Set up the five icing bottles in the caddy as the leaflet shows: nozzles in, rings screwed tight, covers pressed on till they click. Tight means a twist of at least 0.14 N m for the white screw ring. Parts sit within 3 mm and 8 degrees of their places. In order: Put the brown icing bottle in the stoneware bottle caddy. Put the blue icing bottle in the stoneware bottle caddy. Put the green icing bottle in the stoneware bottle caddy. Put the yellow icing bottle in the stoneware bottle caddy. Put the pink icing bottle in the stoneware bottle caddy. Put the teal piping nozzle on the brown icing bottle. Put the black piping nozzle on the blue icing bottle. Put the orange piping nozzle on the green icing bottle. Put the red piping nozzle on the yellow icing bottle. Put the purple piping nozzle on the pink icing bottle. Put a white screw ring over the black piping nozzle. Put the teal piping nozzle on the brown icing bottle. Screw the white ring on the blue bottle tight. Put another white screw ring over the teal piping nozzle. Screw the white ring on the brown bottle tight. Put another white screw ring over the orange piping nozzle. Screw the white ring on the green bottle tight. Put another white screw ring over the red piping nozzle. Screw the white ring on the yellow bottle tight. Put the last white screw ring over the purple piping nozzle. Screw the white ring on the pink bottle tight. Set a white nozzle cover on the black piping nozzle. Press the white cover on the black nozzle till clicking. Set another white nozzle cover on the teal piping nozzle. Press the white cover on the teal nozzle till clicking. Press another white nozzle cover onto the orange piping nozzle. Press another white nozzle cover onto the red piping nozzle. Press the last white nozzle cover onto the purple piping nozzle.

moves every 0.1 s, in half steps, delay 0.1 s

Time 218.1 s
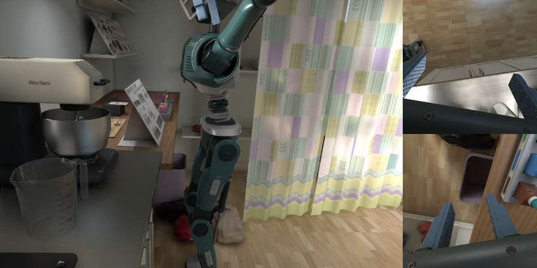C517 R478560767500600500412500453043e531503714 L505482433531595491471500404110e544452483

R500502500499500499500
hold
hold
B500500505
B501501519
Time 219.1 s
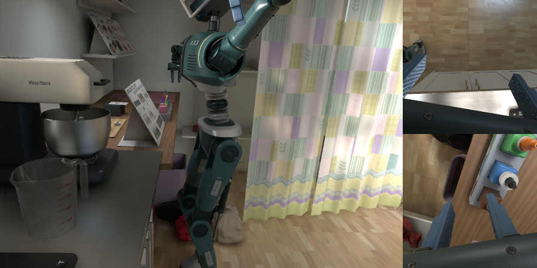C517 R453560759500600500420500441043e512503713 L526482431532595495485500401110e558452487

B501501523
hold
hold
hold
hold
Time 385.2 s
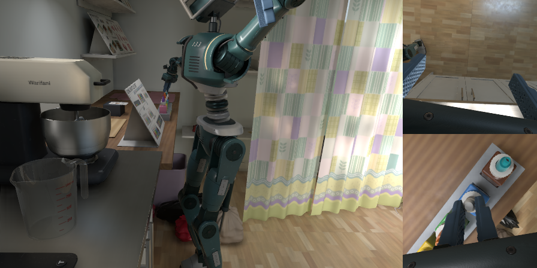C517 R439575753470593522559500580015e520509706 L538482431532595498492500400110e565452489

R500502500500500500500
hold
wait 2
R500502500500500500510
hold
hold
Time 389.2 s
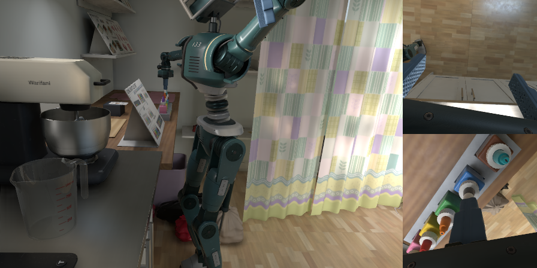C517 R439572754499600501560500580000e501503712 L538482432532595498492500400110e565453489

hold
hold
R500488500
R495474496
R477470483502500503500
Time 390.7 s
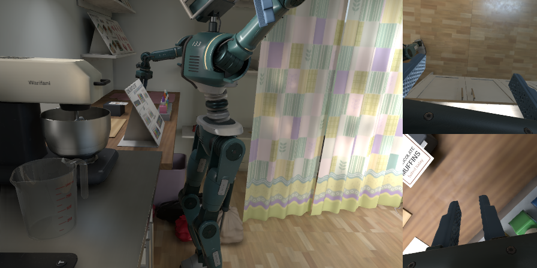C517 R402573729485598511556500583030e483503714 L538482432532595498492500400110e565452489

R410524440506496510500
R411524442506496510500
R412524441507498512500
R411524439507498512500
R410526440507496512500
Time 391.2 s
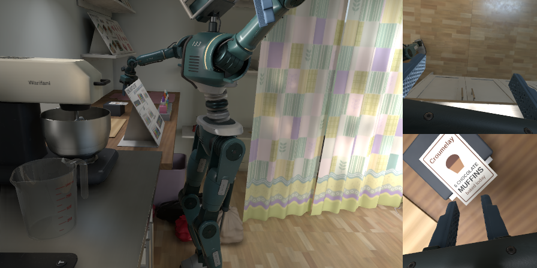C517 R378579713475595516554500584030e463506711 L538482432532595498492500400110e565452489

R411526442506496510500
R412526441506498510500
R411526439507498512500
R411528439509496511500e422518445
R412528441509496511500
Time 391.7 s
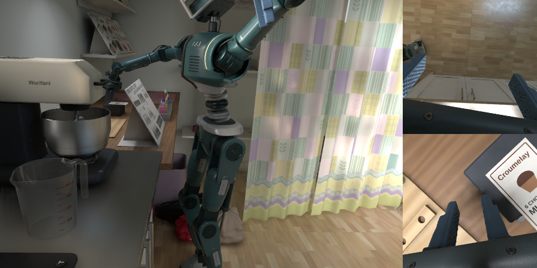C517 R354586698465592521552500585030e443511701 L538482432532595498492500400110e565452489

R412526444507498512500
R416532444506498510500
R420530446506498510500
R431526454505498509500
R444524465505498509500
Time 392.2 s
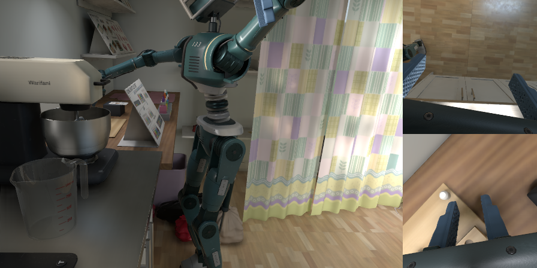C517 R331594683457587525550500587030e424518682 L538482432532595498492500400110e565453489

R462520477
R480516488502498503500
R491508496
hold
hold
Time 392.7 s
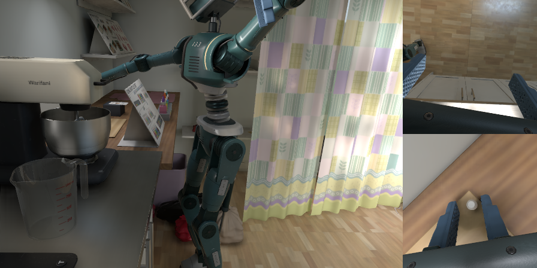C517 R322598677453584526549500587030e418524670 L538482432532595498492500400110e565453489

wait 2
R500500500
Re494484494
hold
Re491478491
R500502500e491480489
Re494480490
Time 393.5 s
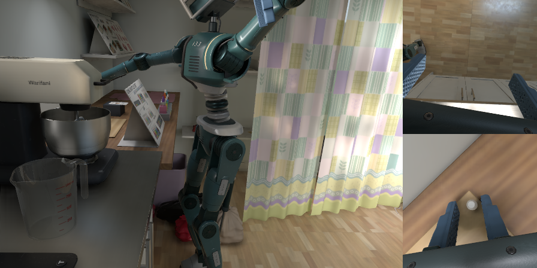C517 R322598677452584526549500587030e416521669 L538482432532595498492500400110e565453489

Re490482487
R503500501
Re493486492
R501500502
hold
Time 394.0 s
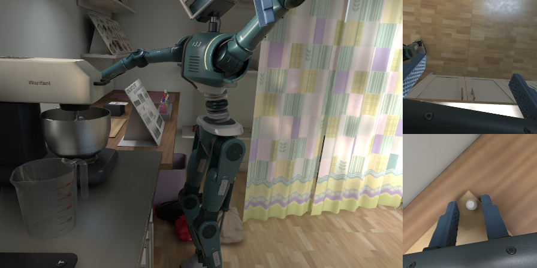C517 R322598677452584526548500587030e414516666 L538482432532595498492500400110e565452489

hold
hold
R500512500
R500526500
R497536499
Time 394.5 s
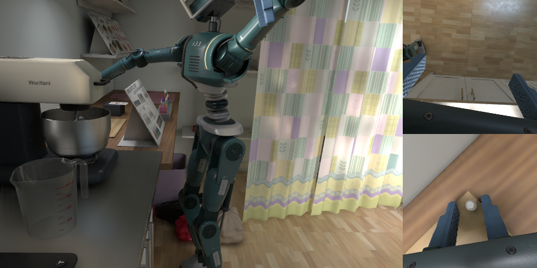C517 R322600677452584526549500587030e414517666 L538482432532595498492500400110e565452489

R495538498
R497532499
R500522500
R500510500
hold
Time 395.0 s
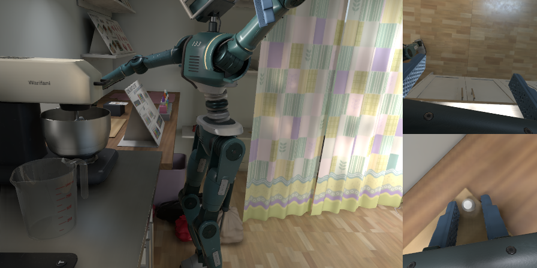C517 R322607677452584526548500588030e414525660 L538482432532595498492500400110e565452489

R500500500
R501500502500500500477
hold
R500500500
hold
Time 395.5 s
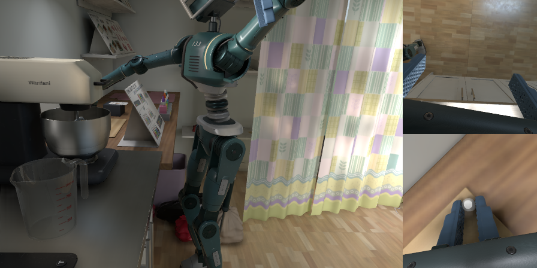C517 R322608677452584526548500588016e414526660 L538482432532595498492500400110e565452489

hold
hold
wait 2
R504482503
R512464509e509458550
R533450527e525444587
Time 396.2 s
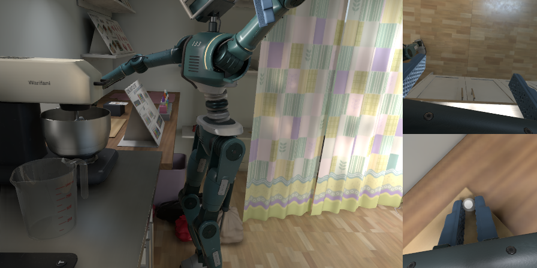C517 R322605677452584526548500588015e414524661 L538482432533595498492500400110e565452489

R556446542e546440607
R570444552e562442612
R577452556
R583460559
R582464562
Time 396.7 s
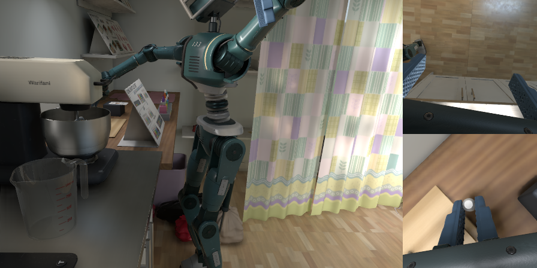C517 R338592689452584526548500588015e426510687 L538482432532595498492500400110e565453489

R584466565
R584468565
R583470564
R583472564
R583474564
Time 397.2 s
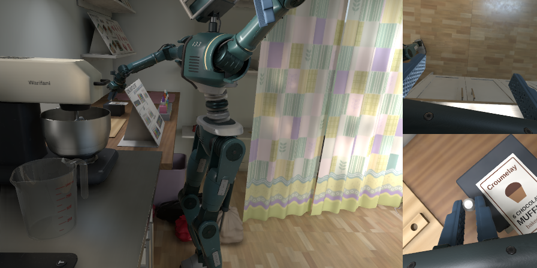C517 R360583706452584526548500587015e451508706 L538482432532595498493500400110e565453489

R584476565
R583476564
R585478563
R586478564
R584478565
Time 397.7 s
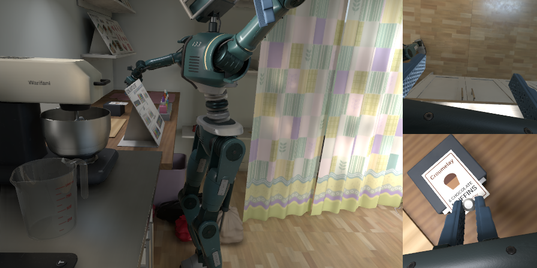C517 R383577722453584526548500587015e479511713 L538482432532595498492500400110e565453489

R583480564e591502495
R584482565e588506490
R584484565
R584484565
R584484565
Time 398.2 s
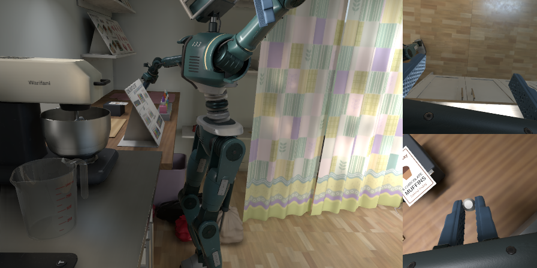C517 R406572739453584526548500587015e502511712 L538482432532595498492500400110e565453489

R584486565e562502479
R585488567
R586490564
R583494564
R580496561e538516479
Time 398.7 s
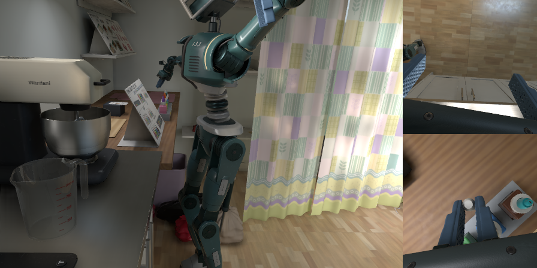C517 R427569754453584526548500588015e518510706 L538482432532595498493500400110e565452489

R568502552
R554508543
R536512528
R520514516
R507510505
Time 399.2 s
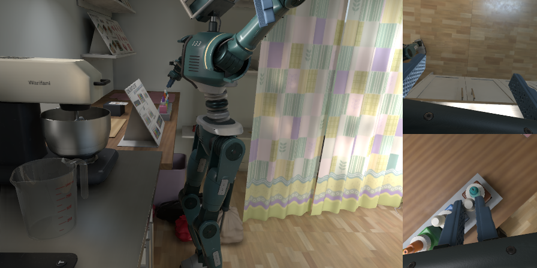C517 R444570766453584526548500588015e525514703 L538482432532595498492500400110e565452489

hold
R500500500
hold
hold
R497502502
R491502505
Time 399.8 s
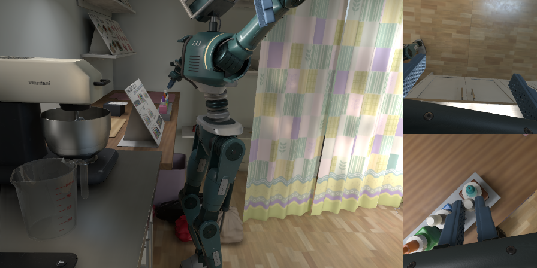C517 R444571767453584526548500588015e525514702 L538482432532595498492500400110e565452489

R490502506
R490502506501500502500
R490502508
R490502508
R490502506
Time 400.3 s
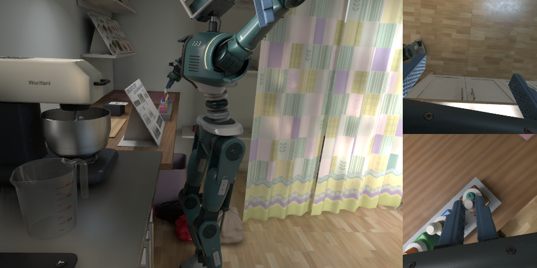C517 R442571769452584526548500588015e522515704 L538482432532595498492500400110e565452489

R490502506
R490502508
R490502508
R493506504
R498510501
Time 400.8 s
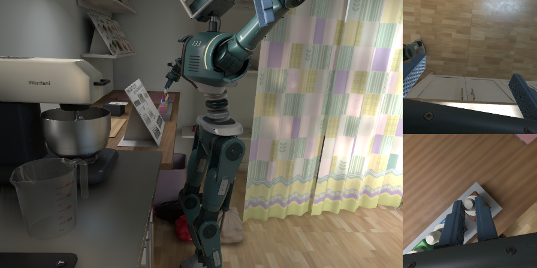C517 R439572770452584526548500588015e520515705 L538482432532595498492500400110e565452489

R500512500
R500512500
R500508500
R500504500
hold
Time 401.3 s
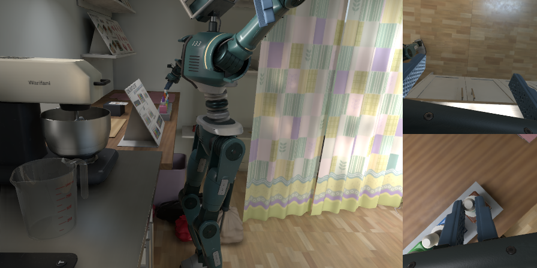C517 R439575770452584526548500588015e519516705 L538482432532595498492500400110e565452489

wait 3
R500504500
R502506499
R500506500
R500504500
hold
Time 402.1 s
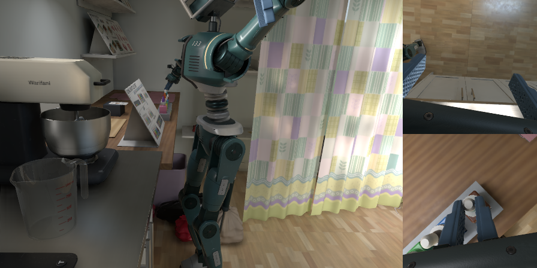C517 R439576770452584526548500588015e519517705 L538482432532595498492500400110e565452489

hold
R501504502499500498510
hold
hold
hold
R499498498
